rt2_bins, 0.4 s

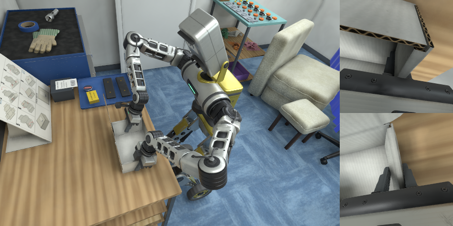R 430 -40 34, 38 1 -93, 2 -100 -1, 29. L 432 191 20, 37 1 -93, -1 100 1, 9. Base. Camera 535 647 902, -31 -61 -73, -93 35 10

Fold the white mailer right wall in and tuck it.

0 129 124 130 128 128 128 211 128 128 128 128 128 128 255 128 128 128
